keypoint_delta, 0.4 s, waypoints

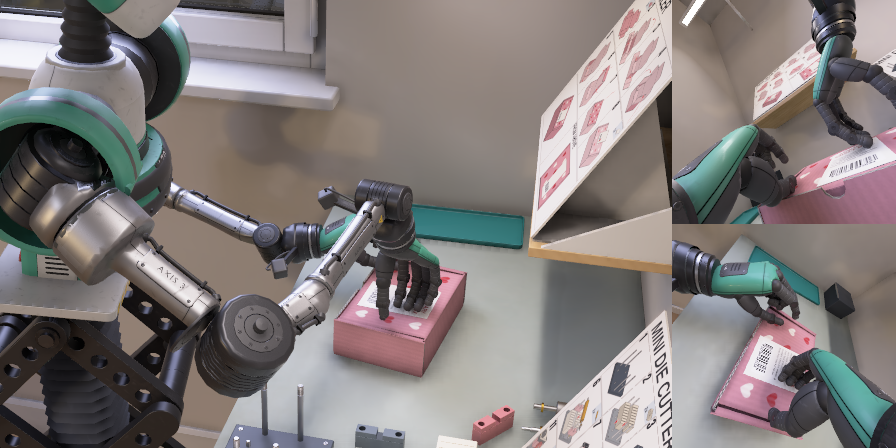R 103 820 1233, -9 98 -18, 54 20 82, 40, tips 15 19 124, 22 72 125, 4 74 125, -12 76 121, -28 77 109. L 122 816 1373, 88 46 -15, -47 88 -3, 9, tips 15 -30 124, 15 -65 125, 6 -43 74, -10 -40 66, -21 -39 60. Base. Camera 1704, 1 48 88, 100 -2 0

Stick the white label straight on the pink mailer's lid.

R512473477498499496504501502t500500500i499503500m500500500r500500500l500500500 L493469516496509498504495499t498509502i500501500m500500500l500500500 B500500500
